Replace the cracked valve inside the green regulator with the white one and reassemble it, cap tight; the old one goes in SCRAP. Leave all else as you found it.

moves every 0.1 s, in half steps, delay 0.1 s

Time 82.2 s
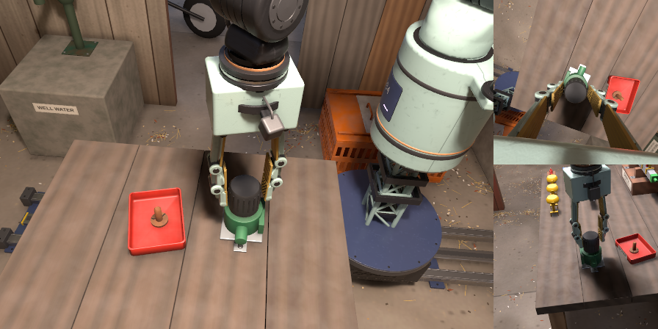C546 R509629364500600500406500465067e563451412

R500500500500414500500
R498500500500414500500
R500500500500412500500
R500500500500412500500
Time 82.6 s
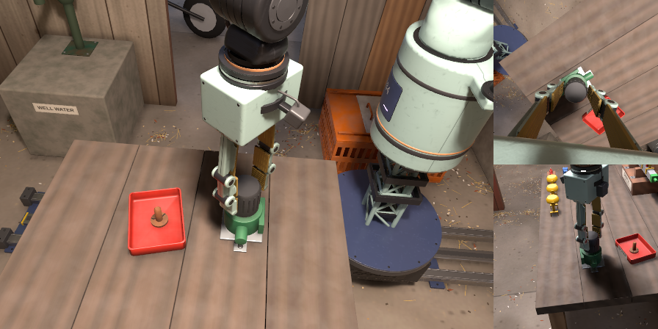C546 R509629364500600500444500417067e563451412

R500500500500414500500
R500500500500414500500
R500500500500414500500
R500500500500414500500
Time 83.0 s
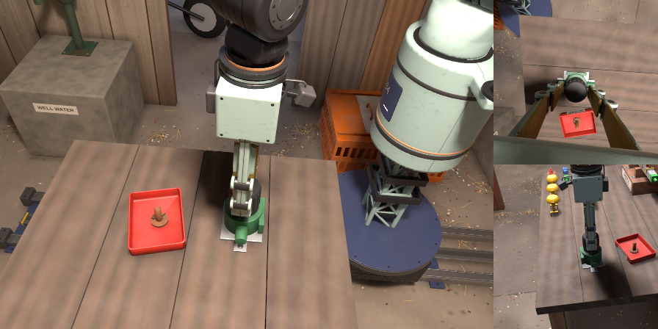C546 R509629364500600500503500400067e563451412

R500500500500414500500
R500500500500414500500
R500500500500414500500
R500500500500412500500
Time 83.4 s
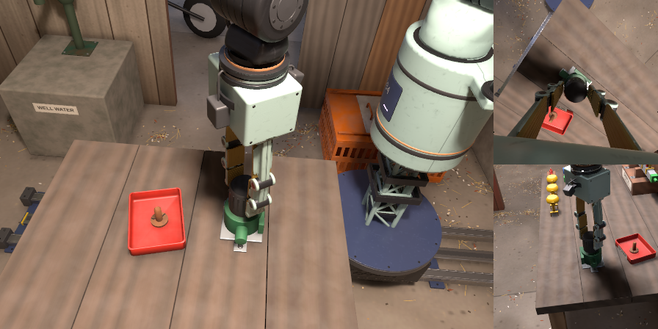C546 R509629364500600500561500420066e563451412

R500500500500412500500
R500500500500414500500
R500500500500414500500
R500500500500414500500
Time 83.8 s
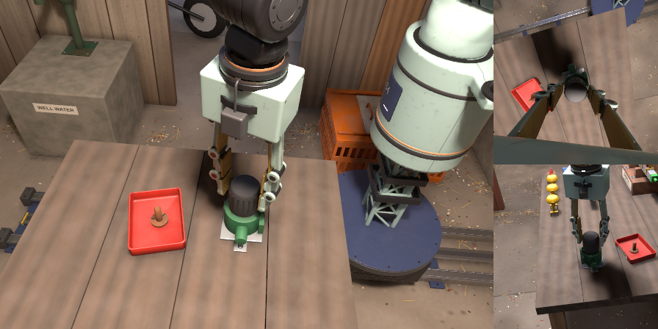C546 R509629364500600500596500471067e563451412

R500500500500414500500
R500500500500414500500
R500500500500414500500
R500500500500416500500
